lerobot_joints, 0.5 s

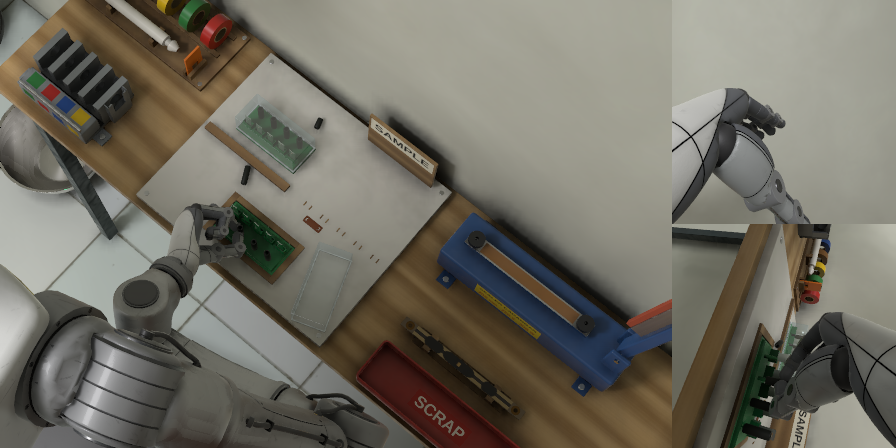R joints 13 39 -86 117 -50 -86 32, 403 -165 39, 60 -60 -53, 71 70 1, 0, tips 19 44 122, 19 61 124, 7 48 68, -11 46 61. L joints 73 53 -2 139 -120 88 -65, 441 56 699, 36 -89 -28, -91 -26 -33, 104, tips 9 10 133, 25 -112 135, 7 -113 135, -11 -113 131. Torso joints 880. Camera -13 -516 1665, 29 13 -95, 44 -90 1
{"right_j1.pos": 13.2, "right_j2.pos": 39.0, "right_j3.pos": -86.2, "right_j4.pos": 116.8, "right_j5.pos": -50.1, "right_j6.pos": -86.5, "right_j7.pos": 32.3, "right_grip.pos": 0, "right_thumb_x.pos": 18.6, "right_thumb_y.pos": 44.1, "right_thumb_z.pos": 122.5, "right_index_x.pos": 18.9, "right_index_y.pos": 61.5, "right_index_z.pos": 123.7, "right_middle_x.pos": 6.8, "right_middle_y.pos": 48.3, "right_middle_z.pos": 68.4, "right_ring_x.pos": -10.7, "right_ring_y.pos": 46.2, "right_ring_z.pos": 61.0, "left_j1.pos": 73.2, "left_j2.pos": 52.9, "left_j3.pos": -2.0, "left_j4.pos": 139.2, "left_j5.pos": -120.3, "left_j6.pos": 87.9, "left_j7.pos": -64.7, "left_grip.pos": 100, "left_thumb_x.pos": 8.8, "left_thumb_y.pos": 9.9, "left_thumb_z.pos": 133.1, "left_index_x.pos": 24.9, "left_index_y.pos": -112.5, "left_index_z.pos": 134.8, "left_middle_x.pos": 6.5, "left_middle_y.pos": -112.5, "left_middle_z.pos": 135.3, "left_ring_x.pos": -11.4, "left_ring_y.pos": -113.2, "left_ring_z.pos": 131.3, "t1.pos": 880.1}

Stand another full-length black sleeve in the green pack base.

{"right_j1.pos": 13.0, "right_j2.pos": 38.6, "right_j3.pos": -87.0, "right_j4.pos": 113.2, "right_j5.pos": -50.4, "right_j6.pos": -85.1, "right_j7.pos": 34.8, "right_grip.pos": 0, "right_thumb_x.pos": 22.6, "right_thumb_y.pos": 74.2, "right_thumb_z.pos": 104.6, "right_index_x.pos": 24.9, "right_index_y.pos": 33.3, "right_index_z.pos": 103.7, "right_middle_x.pos": 6.8, "right_middle_y.pos": 48.3, "right_middle_z.pos": 67.4, "right_ring_x.pos": -10.6, "right_ring_y.pos": 45.4, "right_ring_z.pos": 60.8, "left_j1.pos": 73.2, "left_j2.pos": 52.8, "left_j3.pos": -2.1, "left_j4.pos": 138.8, "left_j5.pos": -120.4, "left_j6.pos": 87.7, "left_j7.pos": -65.0, "left_grip.pos": 100, "left_thumb_x.pos": 8.8, "left_thumb_y.pos": 9.9, "left_thumb_z.pos": 133.1, "left_index_x.pos": 24.9, "left_index_y.pos": -112.5, "left_index_z.pos": 134.8, "left_middle_x.pos": 6.5, "left_middle_y.pos": -112.5, "left_middle_z.pos": 135.3, "left_ring_x.pos": -11.4, "left_ring_y.pos": -113.2, "left_ring_z.pos": 131.3, "t1.pos": 878.5}
